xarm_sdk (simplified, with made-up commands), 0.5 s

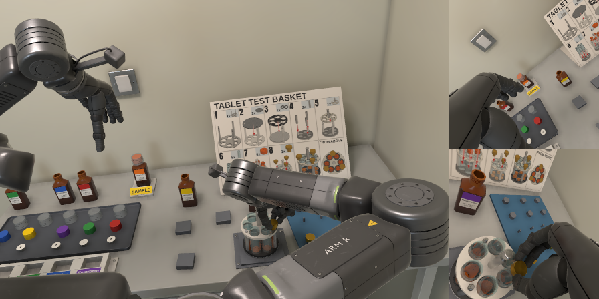R 462 -332 108, 0 0 -100, 75 -66 0, 16, tips 14 32 124, 24 63 125, 6 63 124, -10 40 62, -21 39 55. L 437 -12 407, 0 0 -100, -100 0 0, 96, tips 15 12 123, 21 -106 124, 4 -106 125, -13 -107 122, -28 -104 102. Base. Camera -198 -300 721, 85 8 -51, 2 -99 -11
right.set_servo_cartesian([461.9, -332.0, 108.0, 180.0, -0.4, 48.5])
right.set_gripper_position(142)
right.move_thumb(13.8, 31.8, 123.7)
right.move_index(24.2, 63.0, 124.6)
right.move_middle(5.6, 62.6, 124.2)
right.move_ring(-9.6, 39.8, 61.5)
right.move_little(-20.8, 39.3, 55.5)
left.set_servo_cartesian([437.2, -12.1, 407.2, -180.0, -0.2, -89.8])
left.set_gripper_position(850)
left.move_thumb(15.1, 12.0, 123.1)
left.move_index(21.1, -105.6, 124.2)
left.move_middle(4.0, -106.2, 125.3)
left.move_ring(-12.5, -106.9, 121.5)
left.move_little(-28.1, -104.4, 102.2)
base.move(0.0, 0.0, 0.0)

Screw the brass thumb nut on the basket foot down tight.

right.set_servo_cartesian([463.1, -332.1, 108.8, 180.1, 0.0, 9.9])
right.set_gripper_position(15)
right.move_thumb(17.2, 44.6, 119.8)
right.move_index(22.7, 56.5, 122.8)
right.move_middle(5.8, 56.1, 122.5)
right.move_ring(-9.6, 40.9, 57.3)
right.move_little(-20.9, 40.5, 52.2)
left.set_servo_cartesian([438.1, -11.7, 406.5, -180.0, -0.2, -89.8])
base.move(0.1, 0.0, 0.0)
